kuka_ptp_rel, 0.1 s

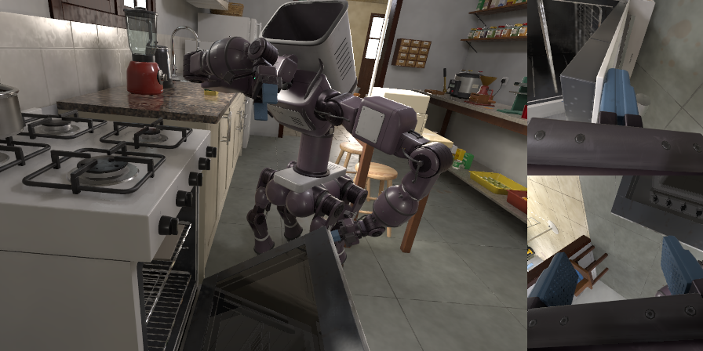R joints 149 25 -69 87 -104 72 129, 688 273 1018, 34 51 -79, -40 -68 -61, 93. L joints 33 88 -78 111 -114 -53 -120, 353 361 508, 61 -66 -44, -31 31 -90, 0. Torso joints 17. Camera 1291 875 1168, -66 -64 -38, -72 69 9

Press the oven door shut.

L: PTP_REL {A1 0.14, A2 2.22, A3 1.14, A4 3.91, A5 2.38, A6 1.48, A7 -1.87}
